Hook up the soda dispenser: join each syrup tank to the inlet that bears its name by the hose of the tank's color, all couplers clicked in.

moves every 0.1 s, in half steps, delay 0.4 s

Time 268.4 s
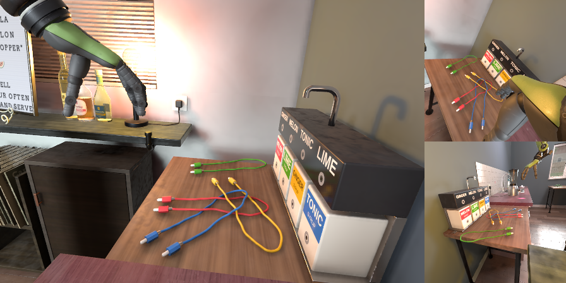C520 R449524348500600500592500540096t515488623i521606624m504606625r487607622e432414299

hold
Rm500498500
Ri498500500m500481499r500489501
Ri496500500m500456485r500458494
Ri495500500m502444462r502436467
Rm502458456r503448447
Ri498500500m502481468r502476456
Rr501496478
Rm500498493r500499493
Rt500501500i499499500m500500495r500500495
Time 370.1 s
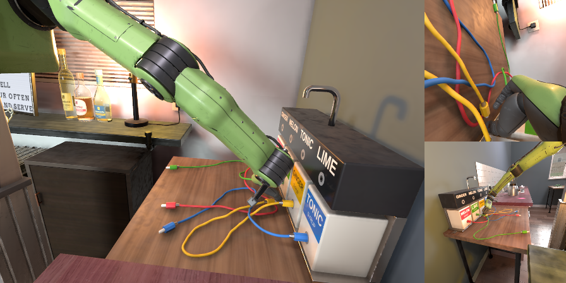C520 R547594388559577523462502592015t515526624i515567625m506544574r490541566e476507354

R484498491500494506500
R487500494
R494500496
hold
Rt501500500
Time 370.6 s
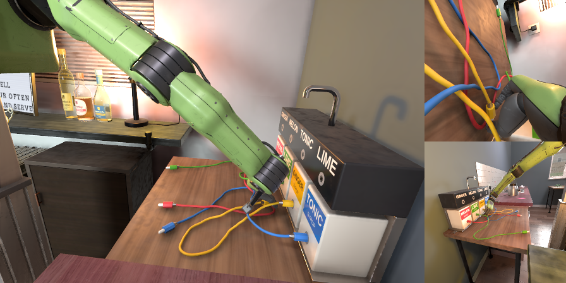C520 R543596386557578525460500591015t515526624i515568625m506544574r490541566e475508352

hold
R497498499
R499486498501496504500
R499474496503492507500t501499501
R498466494504488509500t501499501
R493464494504488511500
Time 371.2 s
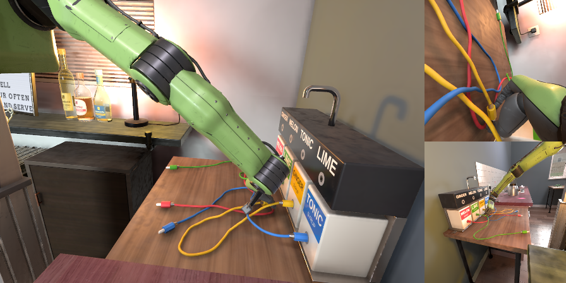C520 R542596386556579525458500591014t514526624i515568625m506544574r490541566e475508352

R491468493504488511500
R489474494504490509500t500500499
R492484497
hold
R498500501
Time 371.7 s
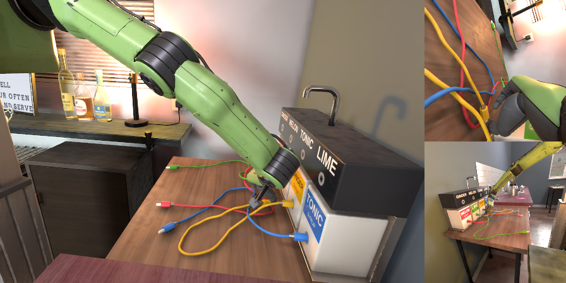C520 R540589385548582532451495587015t516526625i515568625m506544574r490541566e477503353

hold
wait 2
R501508502497506503500
R501516504491514505500
R500522506488518509500
R500524506488518507500
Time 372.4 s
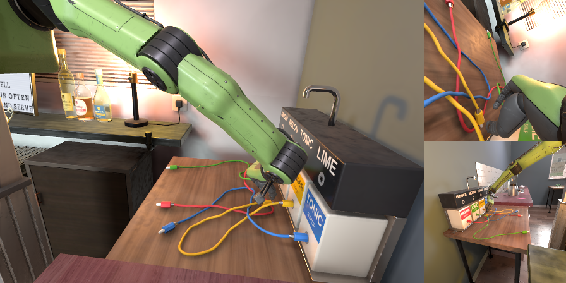C520 R539587384544583534449492585015t516526624i515568625m506544574r490541566e478503353

R498526505491518504500
R497524503494514500500
R496520501496510500500
R498516501497508497500
hold
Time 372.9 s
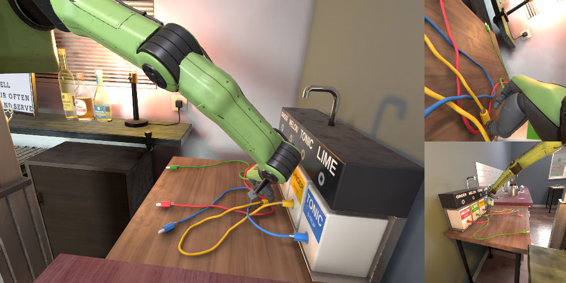C520 R539591385543587524459496591015t516526624i515568625m506544574r490541566e478501352

hold
hold
Rt500504500i500496500
hold
R498500501i500495500
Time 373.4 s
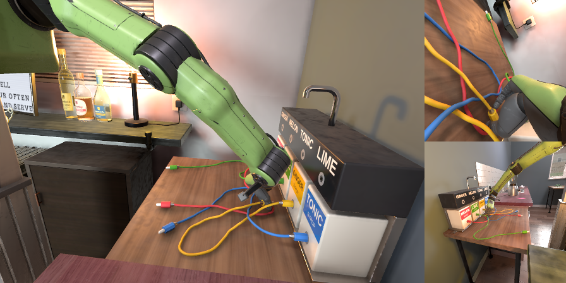C520 R539596385545588516467500594015t515526624i515568625m506544574r490541566e477503351

Rt500503500i501495500
Rt500503500i501495500
Ri501495500
Rt500503499i500495498
Rt501515495i502485494m500500498r500500498
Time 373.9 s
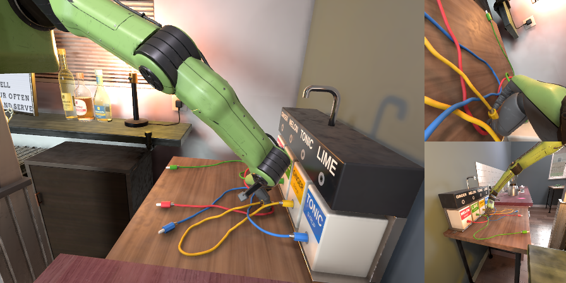C520 R539596385545588516467500594008t515530624i515562625m506543574r490541566e477503351

Rt502526490i504475488m500500497r500500497
Rt503529488i505473487
R500494500501498502500m500500497r500500497
R501484504501496504500i503473487m500500497r500500497
R503472507501494508500m500500497
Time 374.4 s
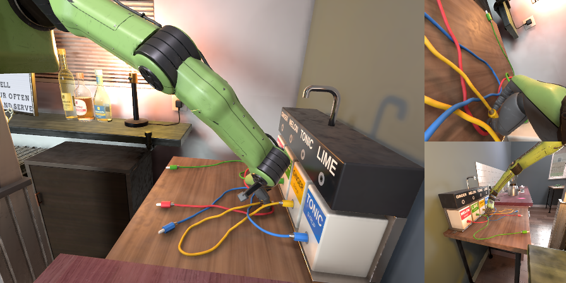C520 R539596385545588516467499594005t516531624i516559625m506544573r490541565e477503351

R504462511502492510500m500500497r500501497
R505458513502490512500
R503460514502492510500m500500497r500501497
R502472510501494508500
R500486504t505527489m500500497r500501498
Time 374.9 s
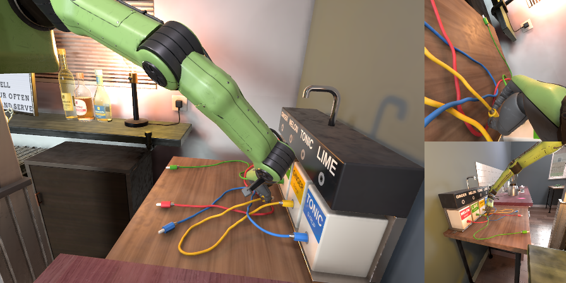C520 R539592386541589518464497593004t515533623i516559625m506544569r490541561e478501352

R498496501
hold
Rm500501498r500501499
hold
R497498503500498500500
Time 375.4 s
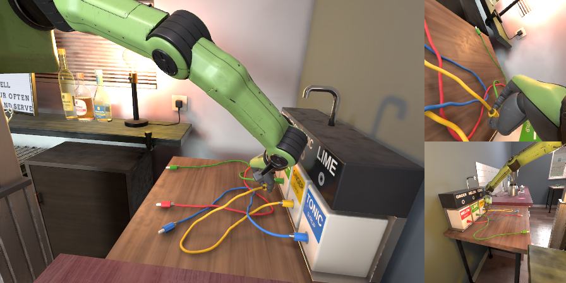C520 R540585388534592522459494591004t515533623i516559625m506544564r490542557e482496355

R482492515503490503500
R466488534507478506500
R454488558510472505500
R451494579512470498500
R462506596510476486500
R476516605505486474500
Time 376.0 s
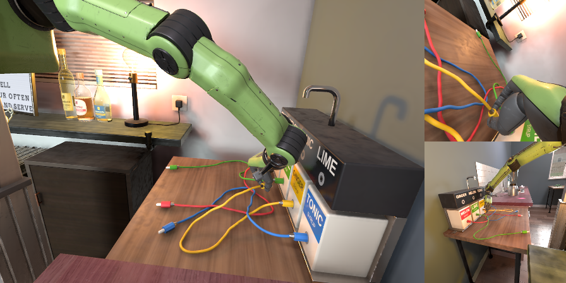C520 R536584392530592526453491588004t516533623i516559625m506545562r490543556e482495356

R492518604502500467500
R503516593499508464500
R512510581497512465500
R514504570495516465500
R517496560493520466500
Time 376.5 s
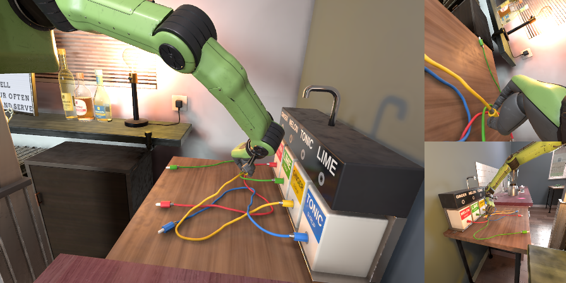C520 R529586416538585537438494578004t516533623i516559625m506545562r490543556e484494358

R516488552493522466500
R515484544492522469500
R511478534491522471500
R509476524490522474500
R506476517491520478500
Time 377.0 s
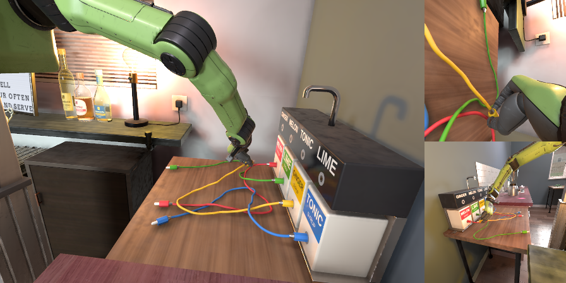C520 R533586432565572526450514585004t516533623i516559625m506545562r490543556e484496359

R504480511494516483500
R502482506493512488500
R501488504
hold
R500500500500502500500
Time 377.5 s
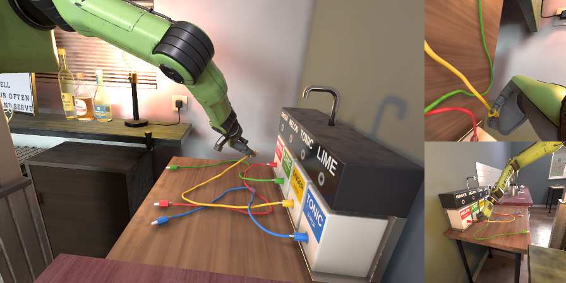C520 R536580438582556508471530591004t516533623i516559625m506545562r490543556e483499360

hold
hold
hold
hold
hold
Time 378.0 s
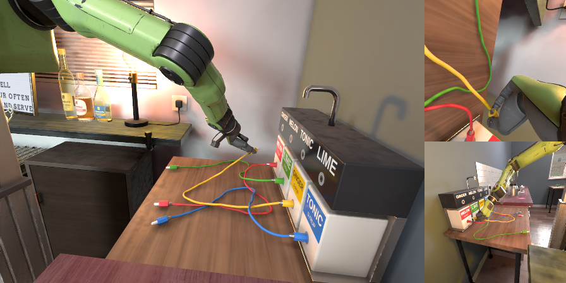C520 R536578439585553503477533591004t516533623i516559625m506545562r490543556e483500360

R501500502
hold
R500500500500500500500
hold
R500500500
R500496500
R500484500e500484500
R500466500e500466500
R500450500e503448501
R497442499e508436505
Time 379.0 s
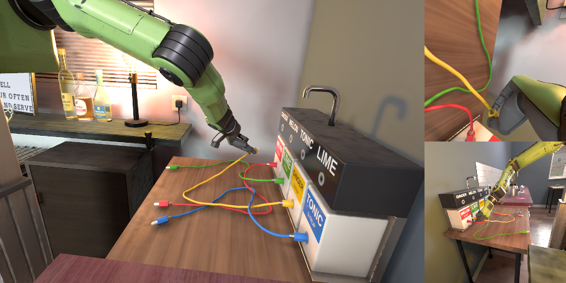C520 R537578439585553503477533591004t516533623i516559625m506545562r490543556e483501360

R497446499e506440504
R498448501e503448501
R500456500e497460497
R500468500t505528488e490478495
Re492496495
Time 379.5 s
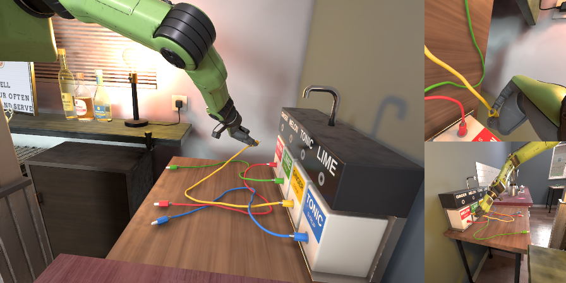C520 R537569439585553502477533591004t516533623i516559625m506545562r490543556e484490361

hold
R500500500
hold
hold
R500502496495508493500
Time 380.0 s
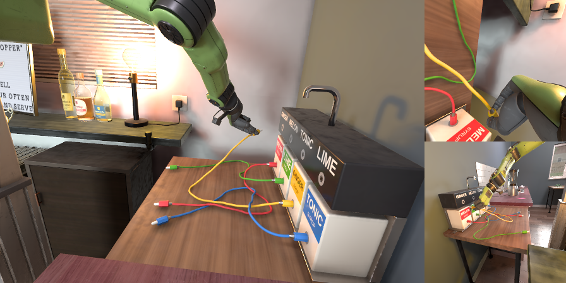C520 R537560439585553503477533592004t517533624i516559625m506545562r490543556e482482360

R503508492491516486500
R504518494487526482500
R509526501479532484500
R517526511470538490500
R524518519463540497500
